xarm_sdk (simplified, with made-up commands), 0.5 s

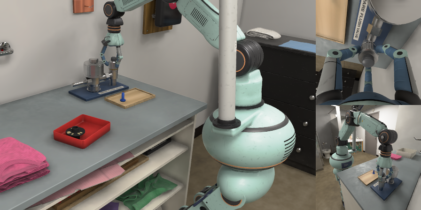R 613 -4 123, -1 0 -100, 97 -23 -1, 41, tips 0 -29 146, 25 14 146, -24 14 146. Base. Camera -522 1158 607, 55 -74 -39, -79 -61 7
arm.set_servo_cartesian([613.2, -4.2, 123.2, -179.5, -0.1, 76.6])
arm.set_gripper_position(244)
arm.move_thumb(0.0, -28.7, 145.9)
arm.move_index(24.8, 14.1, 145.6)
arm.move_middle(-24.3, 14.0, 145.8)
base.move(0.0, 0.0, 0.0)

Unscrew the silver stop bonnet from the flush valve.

arm.set_servo_cartesian([613.5, -3.9, 124.4, -179.9, -0.3, 139.8])
arm.set_gripper_position(155)
arm.move_thumb(0.0, -15.0, 140.7)
arm.move_index(7.4, 4.9, 137.5)
arm.move_middle(-6.6, 3.2, 137.4)
base.move(-0.1, 0.0, 0.0)
